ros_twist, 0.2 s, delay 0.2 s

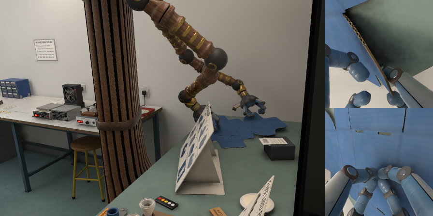R 447 130 23, 67 8 -74, -60 64 -48, 9, tips 0 -16 179, 12 -2 178, -2 13 177, -16 0 179. L 744 299 24, 43 -58 -69, -41 55 -73, 17, tips 0 2 179, 34 0 132, 0 -35 132, -34 0 132. Base. Camera 308 -1533 629, -11 96 -27, 99 10 -5

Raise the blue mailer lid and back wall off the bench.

right_twist: {linear: {x: 0.000, y: 0.000, z: 0.000}, angular: {x: 0.00, y: 0.00, z: 0.00}}
right_gripper: {position: 0.025}
right_thumb: {thumb_x: 0.000, thumb_y: 0.000, thumb_z: 0.000}
right_index: {index_x: 0.007, index_y: 0.007, index_z: 0.001}
right_middle: {middle_x: 0.001, middle_y: 0.006, middle_z: 0.001}
right_ring: {ring_x: 0.000, ring_y: 0.000, ring_z: 0.000}
left_twist: {linear: {x: 0.105, y: -0.017, z: 0.073}, angular: {x: -0.05, y: -0.01, z: -0.05}}
left_gripper: {position: 0.015}
left_thumb: {thumb_x: 0.000, thumb_y: 0.000, thumb_z: 0.000}
left_index: {index_x: 0.000, index_y: 0.000, index_z: 0.000}
left_middle: {middle_x: 0.000, middle_y: 0.000, middle_z: 0.000}
left_ring: {ring_x: 0.000, ring_y: 0.000, ring_z: 0.000}
cmd_vel: {linear: {x: 0.000, y: 0.000}, angular: {z: 0.00}}
